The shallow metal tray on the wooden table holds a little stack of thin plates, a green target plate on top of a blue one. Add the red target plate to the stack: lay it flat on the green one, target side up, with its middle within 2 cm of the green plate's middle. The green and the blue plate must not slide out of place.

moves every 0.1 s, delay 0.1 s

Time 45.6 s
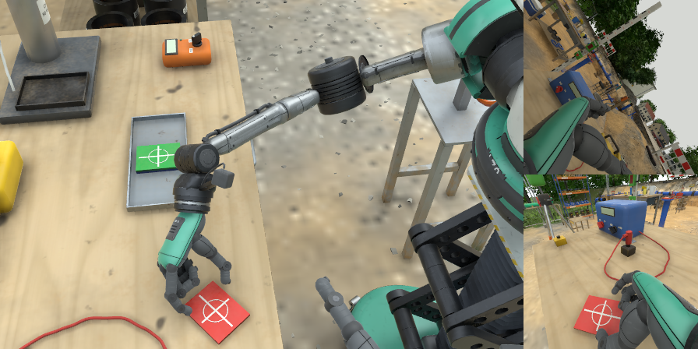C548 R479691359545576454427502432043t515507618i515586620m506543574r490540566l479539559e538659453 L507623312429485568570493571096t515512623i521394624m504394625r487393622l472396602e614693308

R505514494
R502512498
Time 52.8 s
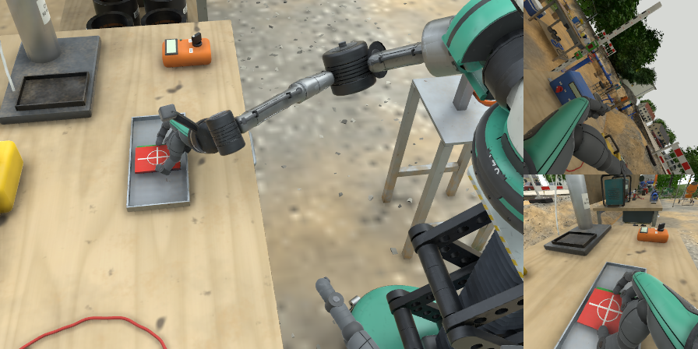C548 R448693442438578491487501599039t516510614i515584614m506545563r489543556l478542551e547663475 L507623312429485568570493571096t515512623i521394624m504394625r487393622l472396602e614693308

hold
R500500500t499506499i500495500
R500497500t499502500i500498500
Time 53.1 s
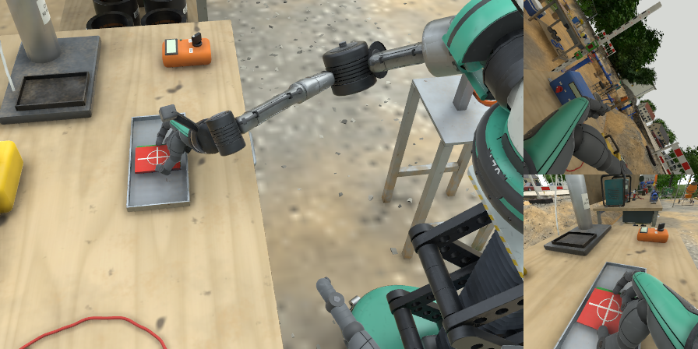C548 R448693442438578491487501599039t516510614i515584614m506545563r489543556l478542551e547663475 L507623312429485568570493571096t515512623i521394624m504394625r487393622l472396602e614693308

R500495500t500499501i500500501
R500492500t500498502i500501502
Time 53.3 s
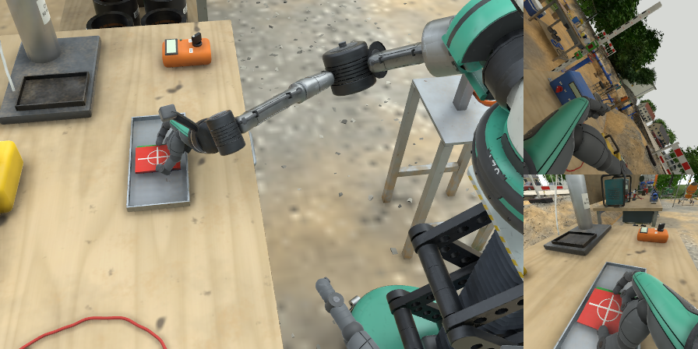C548 R448692442438578491487501599039t515510614i515584614m506545563r489543556l478542551e547663475 L507623312429485568570493571096t515512623i521394624m504394625r487393622l472396602e614693308

R502486501t501498503i500503504 L501499500
R505478503t500496507i500506509m500499504r500499502l500499501
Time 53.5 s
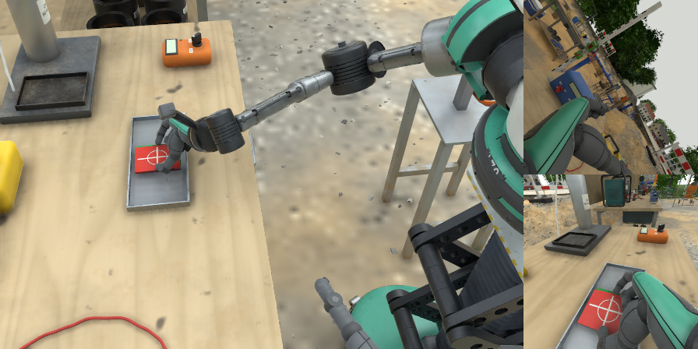C548 R448691442438578491487501599041t516509615i515584615m506545563r489543556l478542551e546663475 L507623312429485568570493571096t515512623i521394624m504394625r487393622l472396602e614693308

R512468508t497491508i500509509m500499506r500498506l501498505e500489514
R520461513t499486507i500510507m500500507r500499504l500499503e503487521
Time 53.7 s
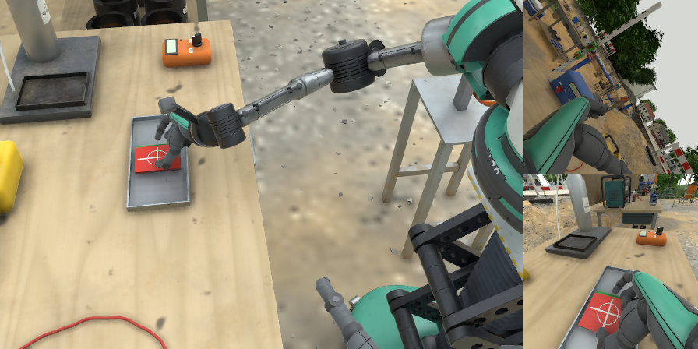C548 R450686443438578490487501599045t516507619i515589621m506544565r490542557l478542551e547661478 L507623312429485568570493571096t515512623i521394624m504394625r487393622l472396602e614693307

R528458517t500485503i501512502m500500506r501497504l501498505e508487525
R531460518t503489500i501511499m500500506r501498504l500500503e510488526
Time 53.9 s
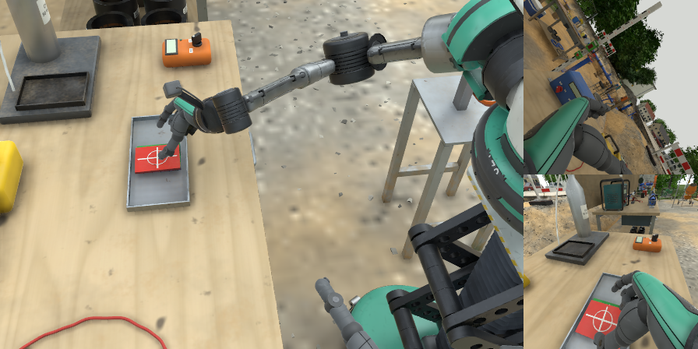C548 R456675447438578490487501599062t515495625i515599626m506544570r490541561l478540555e548658483 L507623312429485568570493571096t515512623i521394624m504394625r487393622l472396602e614693307

R528465516t500493498i500507498
R521473513t500497499r500500502l500500502
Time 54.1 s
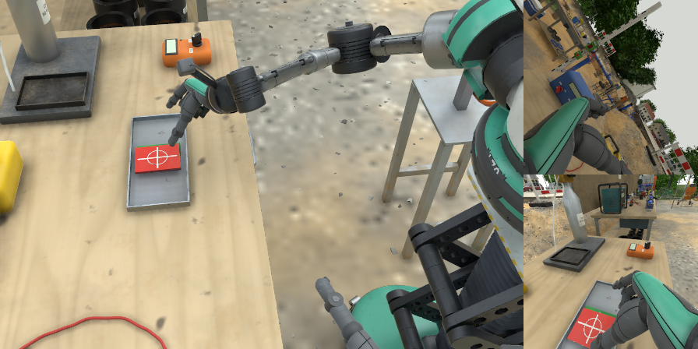C548 R461669449438577490486501599069t516490624i516604624m506543573r491539563l478540557e550656488 L507623312429485568570493571096t515512623i521394624m504394625r487393622l472396602e614693307

R511484507501501499500r499501503l501499502
Rl501499502
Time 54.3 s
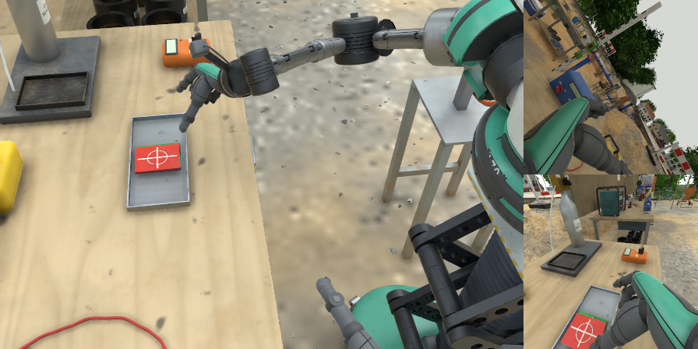C548 R464664452438578490486501599072t515488623i515606624m506544574r491539564l478540558e551655490 L507623312429485568570493571096t515512623i521394624m504394625r487393622l472396602e614693307

hold
R500500500
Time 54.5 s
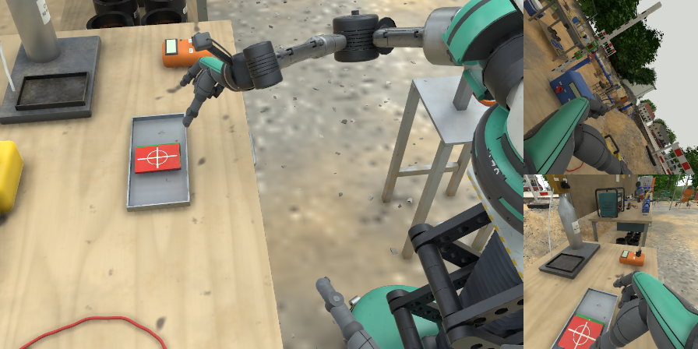C548 R465664452438578491487501599072t515488623i515606624m506544574r490540566l479539559e551655490 L507623312429485568570493571096t515512623i521394624m504394625r487393622l472396602e614693307

hold
hold
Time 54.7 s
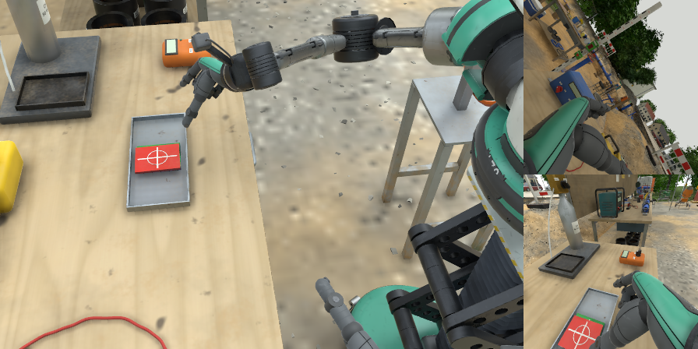C548 R465664452438578491487501599072t515488623i515606624m506544574r490540566l479539560e551655490 L507623312429485568570493571096t515512623i521394624m504394625r487393622l472396602e613693307

hold
hold
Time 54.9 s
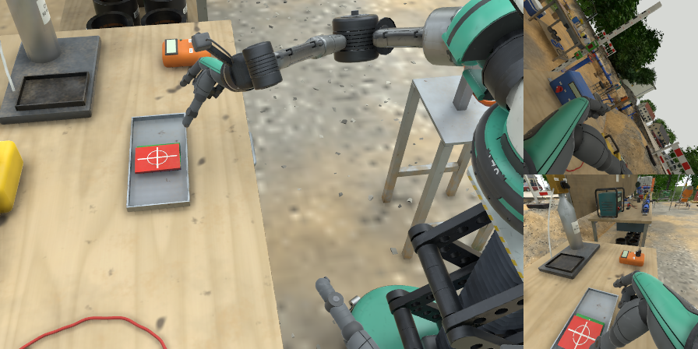C548 R465664452438578491487501599072t515488623i515606624m506544574r490540566l479539560e551655490 L507623312429485568570493571096t515512623i521394624m504394625r487393622l472396602e613693307

hold
hold
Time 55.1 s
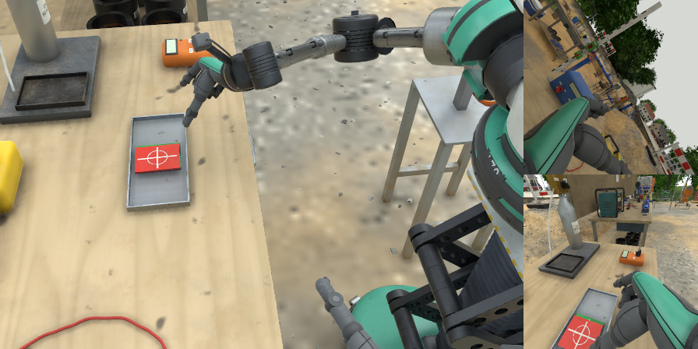C548 R465664452438578491487501599072t515488623i515606624m506544574r490540566l479539560e551655490 L507623312429485568570493571096t515512623i521394624m504394625r487393622l472396602e613693307

hold
hold
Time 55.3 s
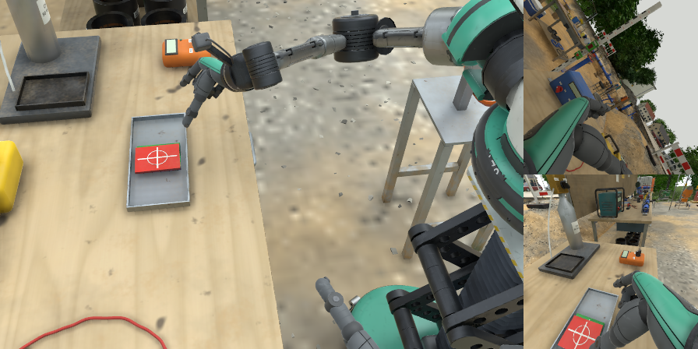C548 R465664452438578491487501599072t515488623i515606624m506544574r490540566l479539560e551655490 L507623312429485568570493571096t515512623i521394624m504394625r487393622l472396602e613693307

done
